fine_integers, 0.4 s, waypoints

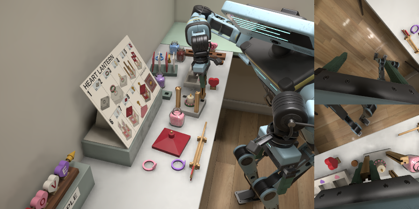R 359 -204 126, -12 8 -99, 60 80 -1, 18. L 418 436 268, 0 0 -100, 0 -100 0, 110. Base. Camera 803 856 889, -16 -77 -61, -97 22 -3
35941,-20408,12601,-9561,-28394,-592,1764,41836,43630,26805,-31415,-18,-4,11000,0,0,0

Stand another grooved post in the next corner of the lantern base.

35941,-20408,11601,-9654,-28376,-593,0,41842,43624,26806,-31414,-18,-4,11000,36,-11,-6
